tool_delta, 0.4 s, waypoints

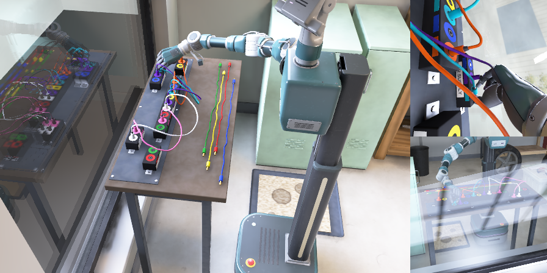R -214 1059 1616, -58 77 27, -66 -25 -71, 11, tips 13 28 124, 15 65 125, 6 44 74, -10 40 66, -22 40 59. Base. Camera 1120, 0 69 73, 100 0 0

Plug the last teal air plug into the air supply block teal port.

R503500502501500498496t503503499i500497500m500500499r500500499l500500500 B500500500
